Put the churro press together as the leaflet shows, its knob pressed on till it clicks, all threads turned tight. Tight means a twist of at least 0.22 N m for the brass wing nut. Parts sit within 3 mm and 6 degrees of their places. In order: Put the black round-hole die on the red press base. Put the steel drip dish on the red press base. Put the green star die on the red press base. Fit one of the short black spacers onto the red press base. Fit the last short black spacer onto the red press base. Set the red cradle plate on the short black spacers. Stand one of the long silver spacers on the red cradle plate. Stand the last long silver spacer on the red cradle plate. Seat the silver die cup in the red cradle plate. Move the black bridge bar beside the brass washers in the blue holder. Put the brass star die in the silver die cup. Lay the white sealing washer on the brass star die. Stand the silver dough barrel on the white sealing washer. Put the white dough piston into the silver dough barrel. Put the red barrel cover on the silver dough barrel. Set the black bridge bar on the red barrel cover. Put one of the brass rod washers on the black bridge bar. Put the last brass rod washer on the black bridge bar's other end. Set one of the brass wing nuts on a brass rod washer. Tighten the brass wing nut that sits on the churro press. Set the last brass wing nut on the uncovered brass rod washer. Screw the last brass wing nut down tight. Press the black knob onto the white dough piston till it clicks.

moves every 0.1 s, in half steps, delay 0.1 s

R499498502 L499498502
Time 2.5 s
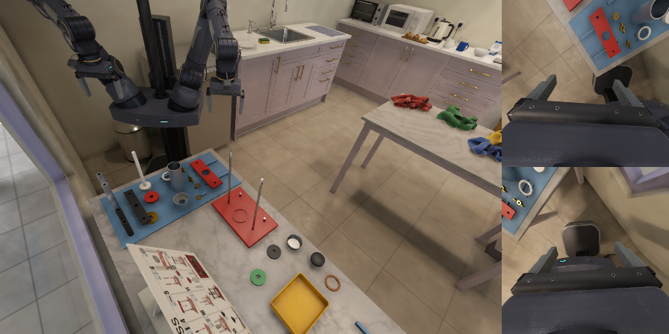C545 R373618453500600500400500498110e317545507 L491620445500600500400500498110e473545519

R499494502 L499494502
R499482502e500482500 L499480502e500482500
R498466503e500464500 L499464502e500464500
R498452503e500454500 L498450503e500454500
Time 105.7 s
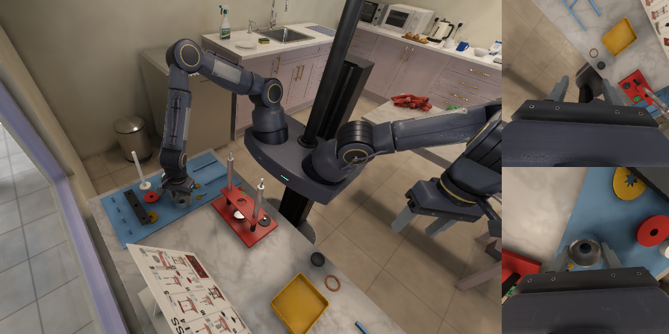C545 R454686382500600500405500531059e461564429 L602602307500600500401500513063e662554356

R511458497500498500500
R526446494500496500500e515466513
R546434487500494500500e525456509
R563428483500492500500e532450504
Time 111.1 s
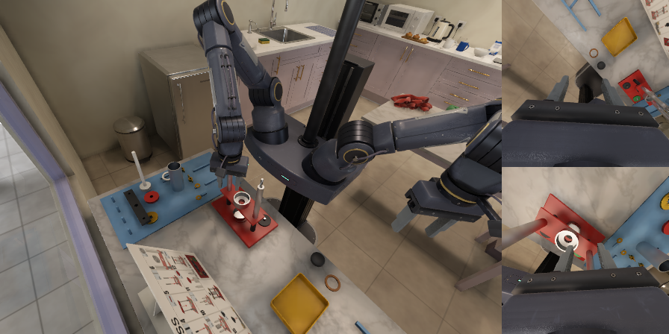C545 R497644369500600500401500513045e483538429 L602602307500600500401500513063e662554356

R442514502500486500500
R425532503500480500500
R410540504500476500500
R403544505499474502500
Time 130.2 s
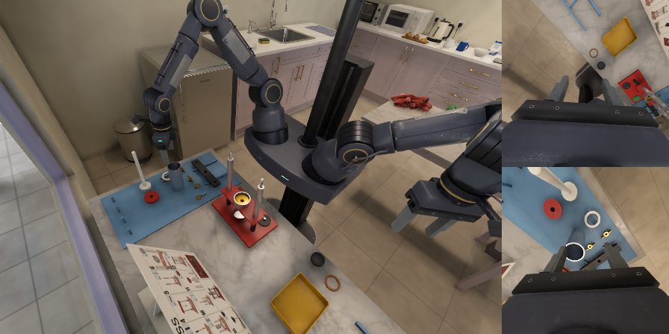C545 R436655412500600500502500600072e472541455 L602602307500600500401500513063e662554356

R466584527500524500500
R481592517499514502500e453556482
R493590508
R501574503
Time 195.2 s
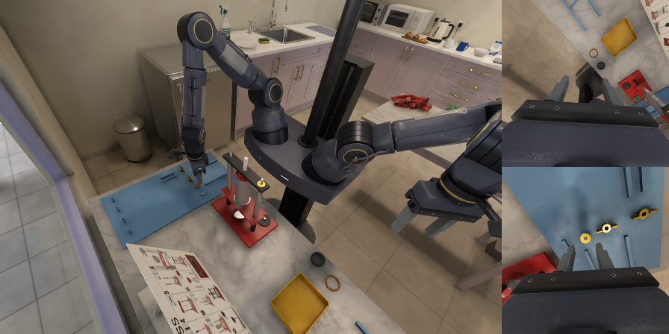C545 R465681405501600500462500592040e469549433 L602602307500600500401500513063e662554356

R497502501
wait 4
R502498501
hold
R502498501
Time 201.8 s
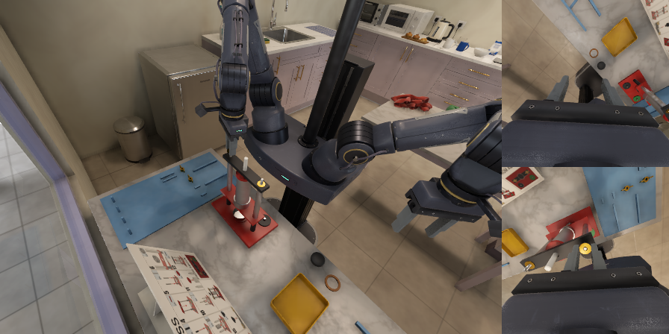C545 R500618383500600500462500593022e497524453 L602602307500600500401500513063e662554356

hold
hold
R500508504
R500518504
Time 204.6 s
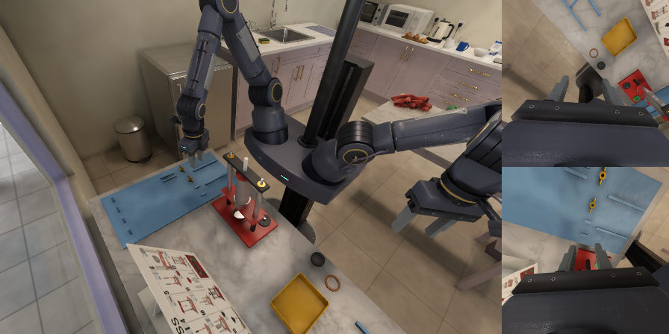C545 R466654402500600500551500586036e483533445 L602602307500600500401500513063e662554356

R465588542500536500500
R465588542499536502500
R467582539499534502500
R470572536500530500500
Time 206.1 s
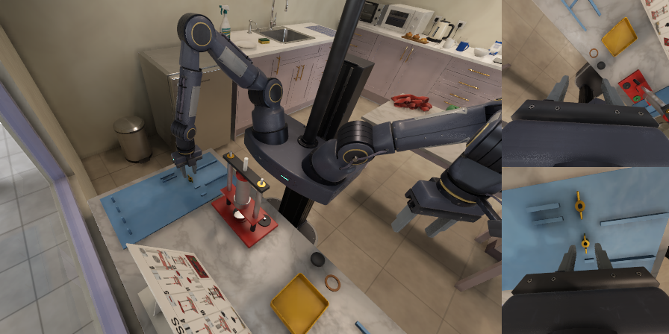C545 R456681414500600500580500560036e470548434 L602602307500600500401500513063e662554356

hold
R501508503
R501520503500498500500
R501530503
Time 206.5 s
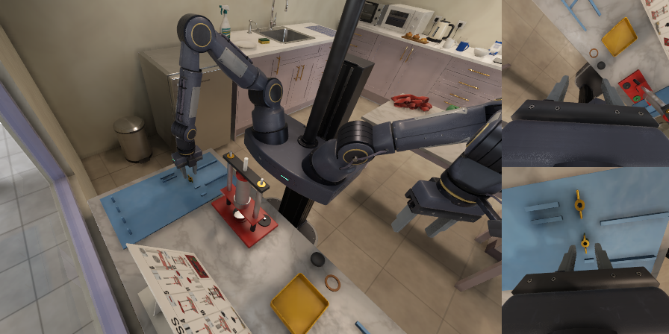C545 R456683414500600500579500561036e469550433 L602602307500600500401500513063e662554356

R501534503
R499528502
R499518502
hold
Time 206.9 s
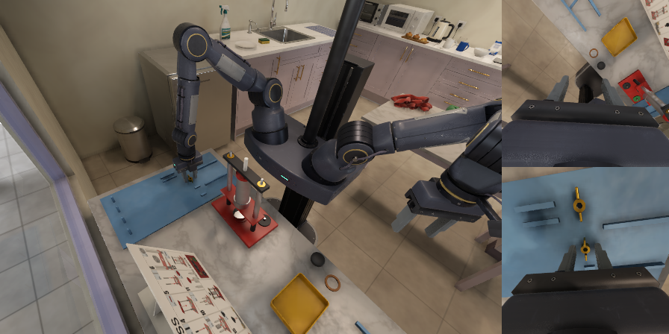C545 R456689414500600500579500561036e466554430 L602602307500600500401500513063e662554356

R501502503
hold
R501500503500500500475
hold
hold
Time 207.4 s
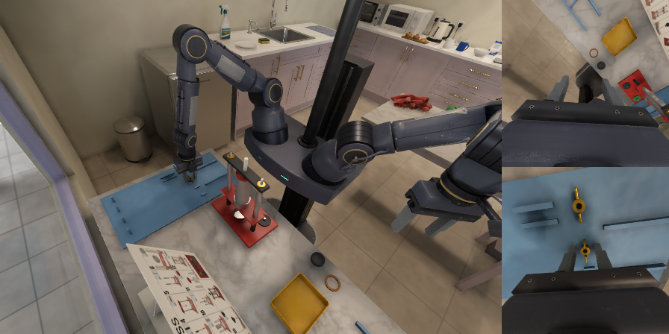C545 R456689414500600500579500561029e466555429 L602602307500600500401500513063e662554356

R502498501
hold
hold
R499492502
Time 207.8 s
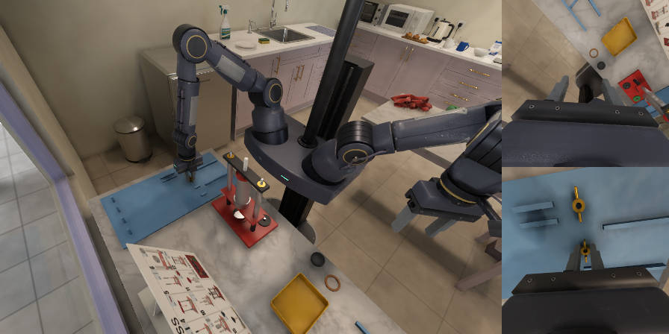C545 R456689414500600500579500561017e466555429 L602602307500600500401500513063e662554356

R499480502e500488521
R496468495498496499500e504478530
R486460488498490499500e508476527
R478458474500484500500e508480523
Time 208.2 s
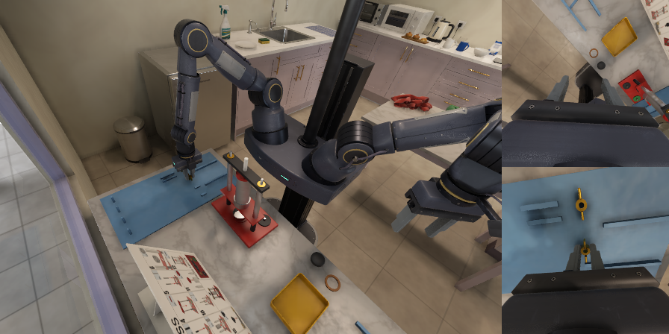C545 R454683413500600500577500563017e467551434 L602602308500600500401500513063e662554356

R471456458500478500500e503486520
R480454450500470500500e507488513
R502446448500466500500e517478507
R525438448500464500500e526470503
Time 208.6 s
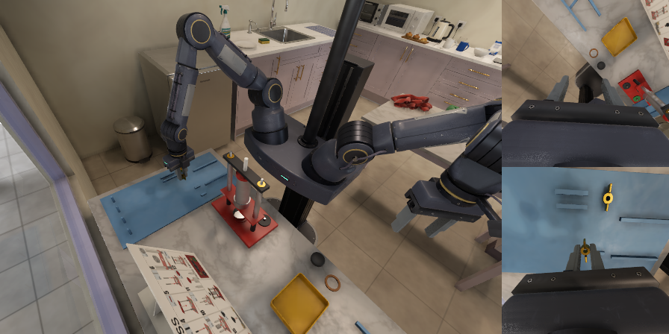C545 R451673402500600500562500578017e470547437 L602602307500600500401500513063e662554356

R540434445500462500500e530466503
R551432446500460500500
R556434449500462500500
R560434451500464500500
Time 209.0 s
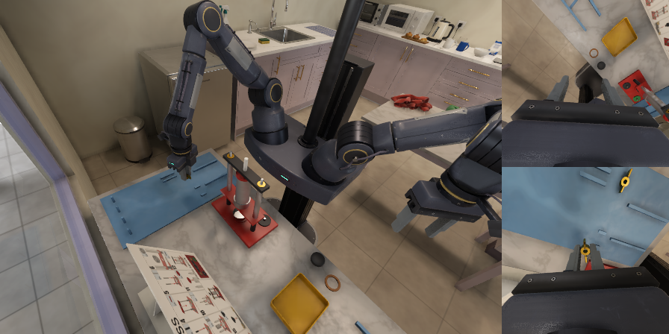C545 R461659390500600500538500593017e477540438 L602602307500600500401500513063e662554356

R565432450500462500500
R565430450498462499500
R563430449498462499500
R565430450500462500500
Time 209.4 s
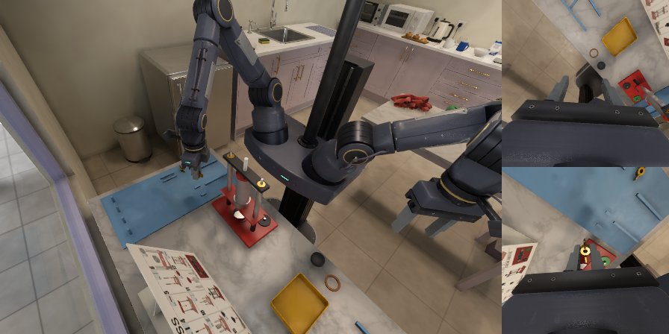C545 R475644379500600500510500599017e484534438 L602602307500600500401500513063e662554356

R564434451500464500500
R564434451500464500500e514492492
R566432452501462498500e513494489
R565436454501462498500
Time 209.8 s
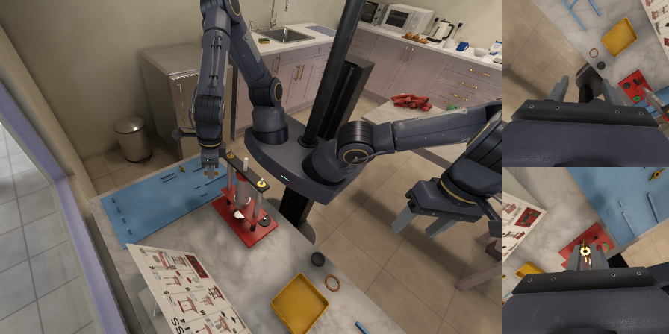C545 R488630368500600500483500599017e488532436 L602602307500600500401500513063e662554356

R569438454498462499500
R571444460498462499500
R575446464500462500500
R577456474500464500500
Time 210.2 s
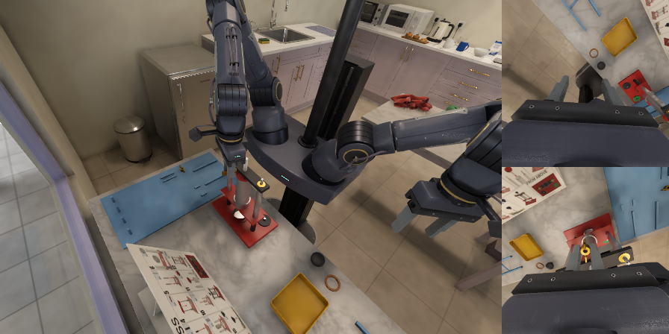C545 R502619359500600500458500591017e491531432 L602602307500600500401500513063e662554356

R580466481500464500500
R570476489500470500500
R550488496500480500500
R530498501498490499500
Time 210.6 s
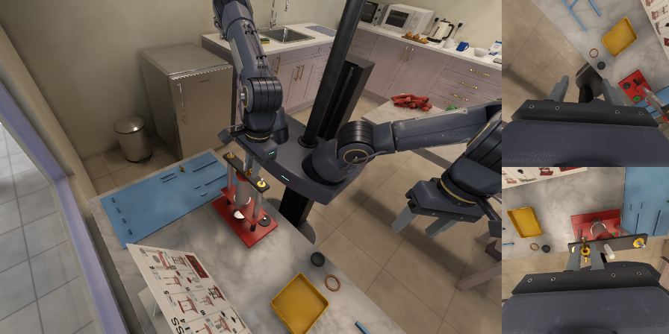C545 R518613355500600500437500578017e497531427 L602602307500600500401500513063e662554356

R511500504498496499500
hold
hold
hold
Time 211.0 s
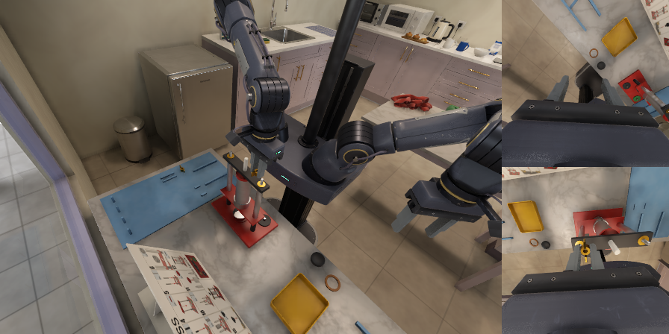C545 R519613355500600500436500577017e497531427 L602602307500600500401500513063e662554356

hold
R509502500
R519504499
R522508498
R519512499
R511514501
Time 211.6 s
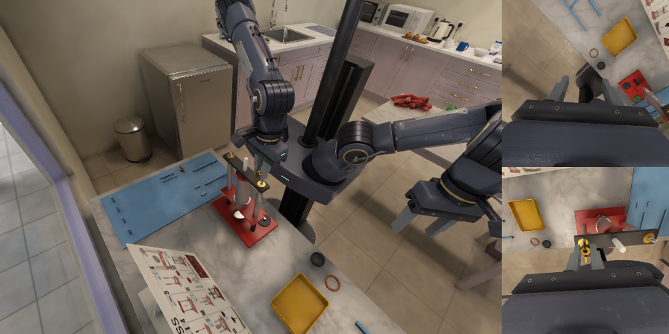C545 R523614354500600500436500577017e499531424 L602602307500600500401500513063e662554356

R503512502
R499508502
R498506503
hold
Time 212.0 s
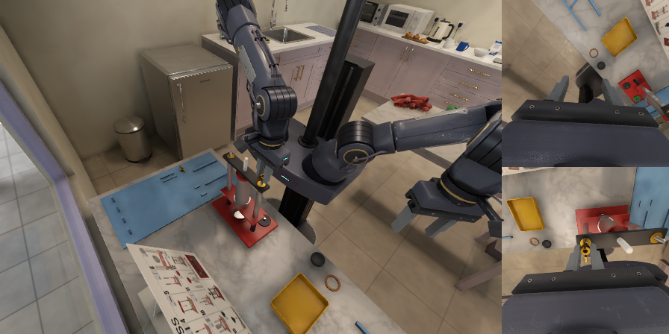C545 R524617354500600500436500577017e498532423 L602602307500600500401500513063e662554356

R501500503
hold
hold
R501506503
R501514503e493508492
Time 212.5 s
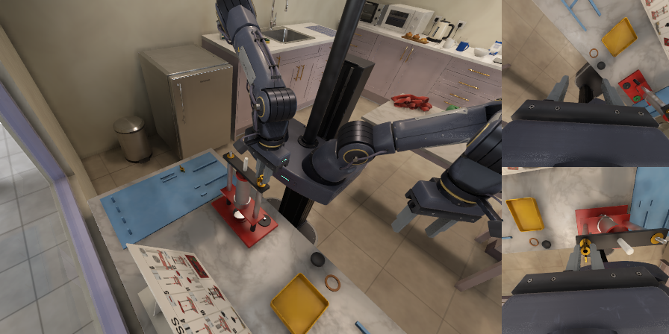C545 R524617354500600500436500577017e498532423 L602602307500600500401500513063e662554356

R501516503
R501510503500508500500
R501504503500544500500
R501500503500586500500
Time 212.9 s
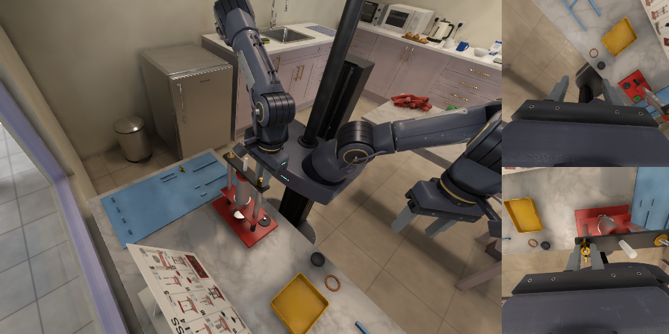C545 R524620354500600500441500581017e499532422 L602602307500600500401500513063e662554356

R503500504500606500500
R503500504500612500500
R503500504500608500500
R503502504500602500529e524490502
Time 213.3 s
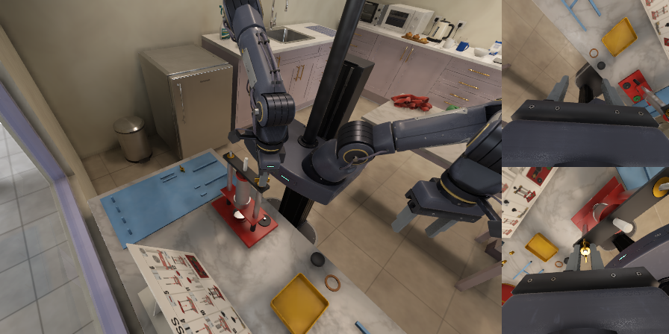C545 R524620354500600500514500599017e506529423 L602602307500600500401500513063e662554356

R503500504500564500500
R501500503498526499500
R501500503
R501498503500500500500
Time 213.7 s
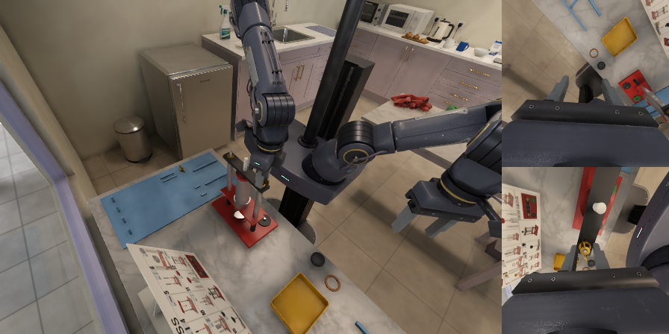C545 R524621354500600500550500586044e507528423 L602602307500600500401500513063e662554356

R501498503
R503498499500498500500
R512492484500488500500
R522484464500478500500
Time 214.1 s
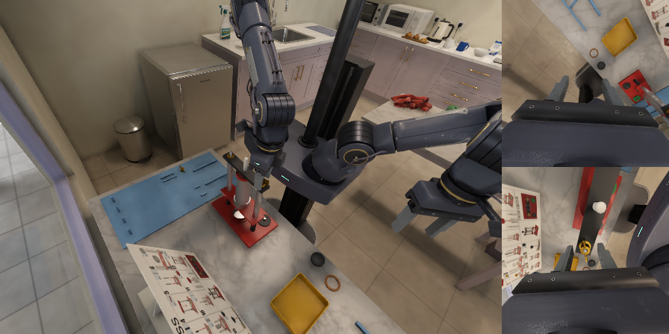C545 R524620353500600500549500587046e508529422 L602602307500600500401500513063e662554356

R517486461500474500500
R507490467500474500500
R497494473500474500500
R490496476498474499500
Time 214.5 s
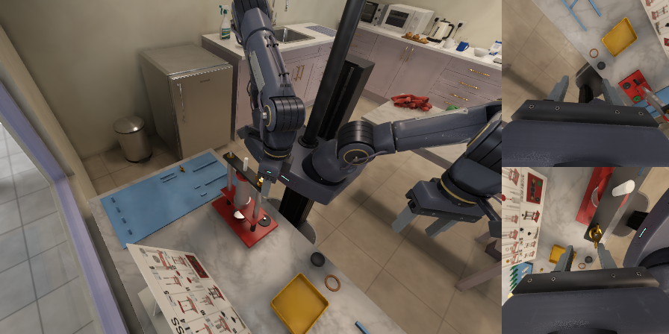C545 R527618345500600501532499595046e508532416 L602602307500600500401500513063e662554356

R478498485497472501500
R468500496497472501500
R463500504500474500500
R464498512500474500500
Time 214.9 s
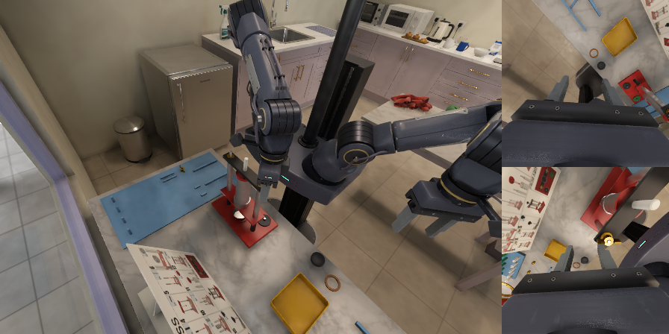C545 R523618342500600500512500599046e505534415 L602602307500600500401500513063e662554356

R475498520500472500500
R492498530500472500500
R504500534500474500500
R511500534499474502500
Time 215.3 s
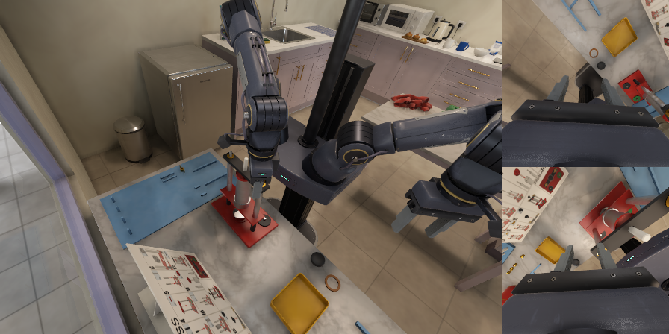C545 R519618346500600500492500600046e502532419 L602602307500600500401500513063e662554356

R524500530500474500500
R539498524500472500500
R548498520502472501500e504500497
R552498513500474500500
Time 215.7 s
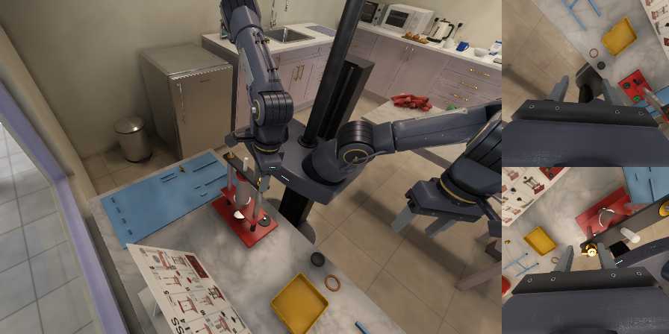C545 R524618351500600499472500596046e502531421 L602602307500600500401500513063e662554356

R543500501501474498500
R532500488501474498500
R521500480500474500500
R515498477498472499500
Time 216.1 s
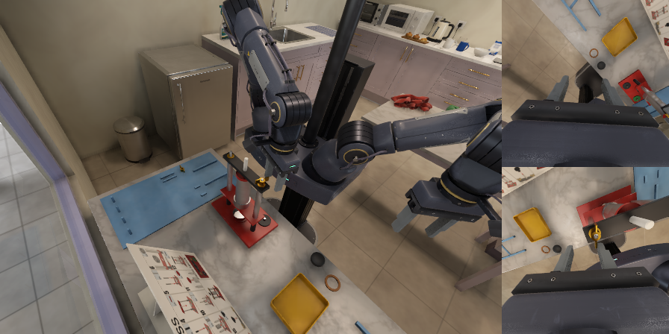C545 R532618350500600500454500589046e503533417 L602602307500600500401500513063e662554356

R498498476498474499500
R482498476500474500500
R471500479500474500500
R469500482498472499500
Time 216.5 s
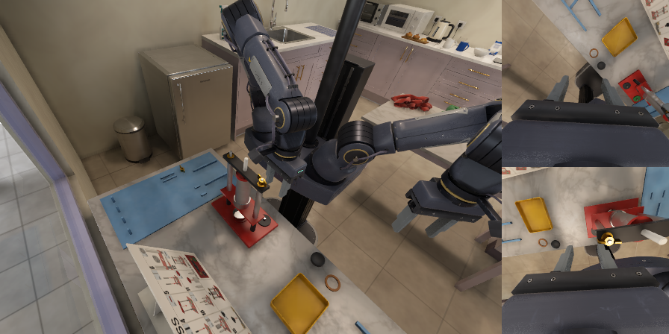C545 R531618345500600501437499578046e502536414 L602602307500600500401500513063e662554356

R471500498499472502500
R476498514499474502500
R481498526500474500500
R484498532500474500500
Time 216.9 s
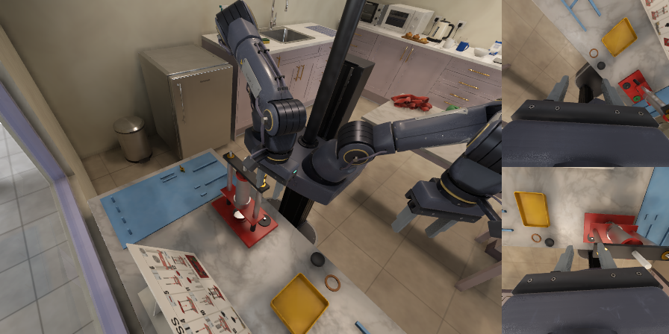C545 R526618345500600500423500563046e498536416 L602602307500600500401500513063e662554356

R496498539500474500500
R510500547500474500500
R521500549500474500500
R528500548502472501500
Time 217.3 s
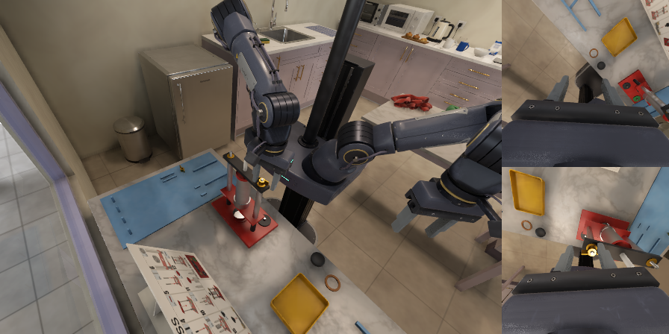C545 R526618352500600500412500547046e496534422 L602602307500600500401500513063e662554356

R532498532500472500500
R533498514500474500500
R531498502500474500500e500508484
R531498494500474500500
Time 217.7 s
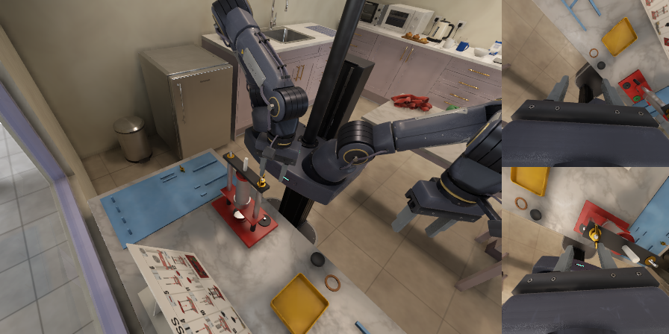C545 R532618358500600500404500528046e496533422 L602602307500600500401500513063e662554356

R519500483501474498500
R509500473501474498500
R498500467500474500500
R492498466498472499500
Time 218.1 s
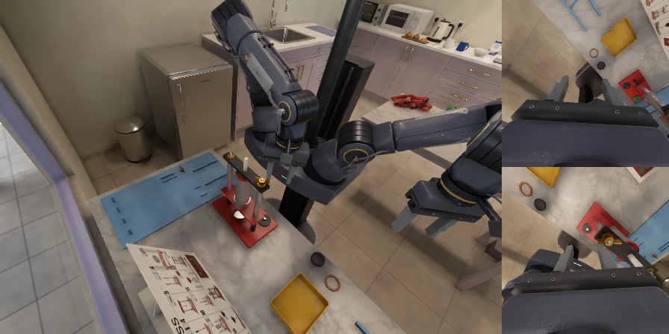C545 R535618353500600501400500509046e496537416 L602602307500600500401500513063e662554356

R482498479498472499500
R475500495500474500500
R470500504499474502500
R469500510497472501500
